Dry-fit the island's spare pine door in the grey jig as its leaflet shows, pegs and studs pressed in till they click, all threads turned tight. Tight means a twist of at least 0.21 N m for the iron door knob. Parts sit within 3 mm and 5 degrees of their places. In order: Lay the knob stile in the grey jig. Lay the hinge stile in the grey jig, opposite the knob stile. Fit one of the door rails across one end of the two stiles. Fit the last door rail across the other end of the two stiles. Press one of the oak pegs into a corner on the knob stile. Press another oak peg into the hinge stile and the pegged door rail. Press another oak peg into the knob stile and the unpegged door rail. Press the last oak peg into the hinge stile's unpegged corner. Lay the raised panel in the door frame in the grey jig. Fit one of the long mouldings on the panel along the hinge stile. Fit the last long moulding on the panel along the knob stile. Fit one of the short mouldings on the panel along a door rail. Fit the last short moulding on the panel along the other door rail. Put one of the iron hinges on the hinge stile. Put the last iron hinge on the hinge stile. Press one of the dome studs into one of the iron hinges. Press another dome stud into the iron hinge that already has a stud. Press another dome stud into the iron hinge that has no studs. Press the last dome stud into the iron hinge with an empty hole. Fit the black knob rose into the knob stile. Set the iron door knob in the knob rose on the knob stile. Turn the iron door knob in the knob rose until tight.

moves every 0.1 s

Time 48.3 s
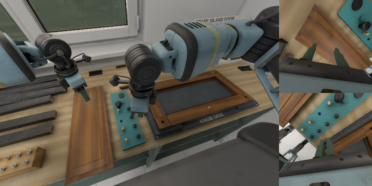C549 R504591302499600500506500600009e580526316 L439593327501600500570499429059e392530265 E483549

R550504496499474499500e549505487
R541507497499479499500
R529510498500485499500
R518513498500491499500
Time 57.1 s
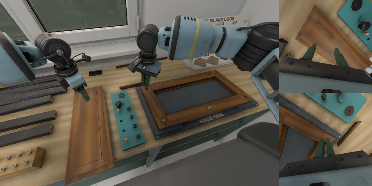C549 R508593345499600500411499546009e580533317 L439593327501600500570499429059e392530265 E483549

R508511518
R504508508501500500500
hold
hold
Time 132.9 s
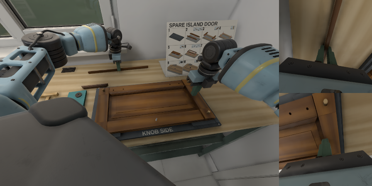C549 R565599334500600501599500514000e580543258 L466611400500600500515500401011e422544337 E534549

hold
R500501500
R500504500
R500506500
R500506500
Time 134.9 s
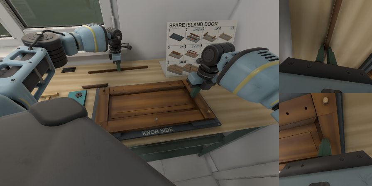C549 R566602334500600501599500514000e581545258 L467611400500600500515500401011e423544338 E534549

R506504501
hold
hold
R506504501
R506504500501500499500
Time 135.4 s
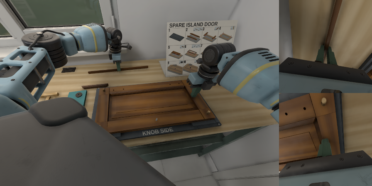C549 R567603334500600501599500514000e581546258 L467611400500600500515500401011e423544338 E534549

R501501500
hold
hold
hold
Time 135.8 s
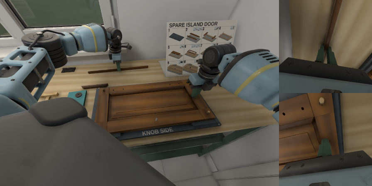C549 R567603334500600502599499514000e581546258 L467611400500600500515500401011e423544338 E534549

R506491491500499500500 L501489499
R512482480500498500500 L503477496
R521480466500497500500e543487472 L508467485
R527484455499497500500e549489463 L515466473
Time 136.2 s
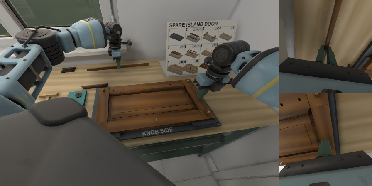C549 R572597326500600502599499517000e592542251 L468602397500600500515500401011e420541337 E534549

R532487447499496500500e551492454 L523471460
R533489443499495501500e548495449 L529479450
R533490443500495501500e542497448 L531487444
R531493446499496501500e535499447 L532494442499501500500
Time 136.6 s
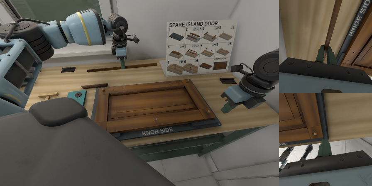C549 R585592303500600502597500523000e612539230 L479592377499600500515501401011e414536335 E534549

R528494453499496500500e526498454 L533497442
R523498461499496500500e519498460 L534499442
R517503470e513503470 L534500442
R512505479499499501500e508505480 L534500442
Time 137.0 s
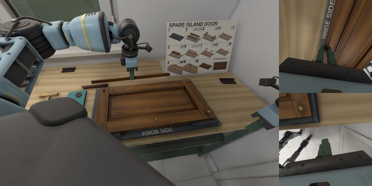C549 R594591287500600502596500528000e621540212 L491591355500600500514500401011e418535336 E534549

R507505489e504503489 L533502441
L533501442499501500500
L532503445
L530505448
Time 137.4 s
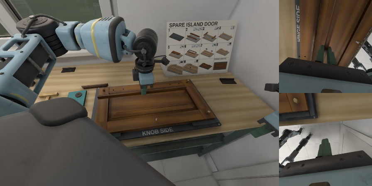C549 R597592283499600501596501529000e622540209 L507592327499600500513500401011e430534338 E534549

L526507455
L521509464
L514512475
L508513485e513503500
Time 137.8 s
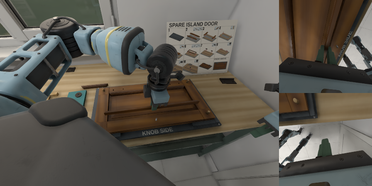C549 R597592283499600501596501528000e622540209 L515596311499600499513499401011e444535339 E534549

L504509493
hold
hold
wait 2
L500501500
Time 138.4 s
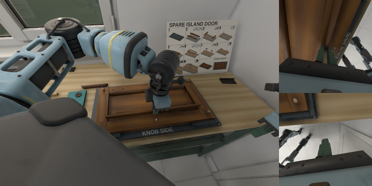C549 R597592283499600501596501528000e622540209 L517598309499600499513499401011e445535339 E534549

L501504500501501499500
L502505500501501498500
L501506500500501498500
L500506500
